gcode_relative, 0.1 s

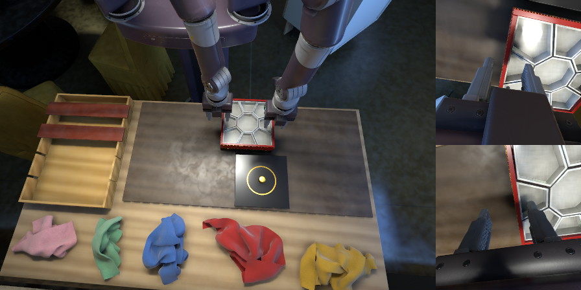R 290 110 917, 0 0 -100, 0 100 0, 55. L 310 309 916, 1 0 -100, 0 -100 0, 46. Base. Camera 663 157 1645, -34 -5 -94, -7 100 -3

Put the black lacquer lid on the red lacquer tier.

T1 G91 G1 X-0.4 Y-21.4 Z-0.7
T2 G91 G1 X26.9 Y-4.2 Z0.5 A-0.1 B0.4 C0.5 S46.0
